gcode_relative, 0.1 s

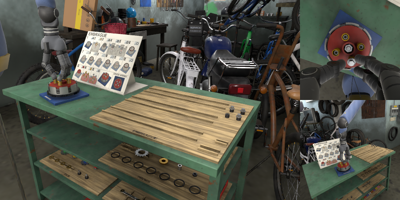R 713 149 113, 1 1 -100, -5 -100 -1, 18, tips 0 -21 177, 15 20 179, -15 19 178. Base. Camera -170 -511 403, 90 24 -37, 25 -97 0

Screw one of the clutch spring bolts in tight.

G91 G1 X-0.6 Y-0.5 Z-1.9 A-0.3 B0.0 C11.5 S18.4
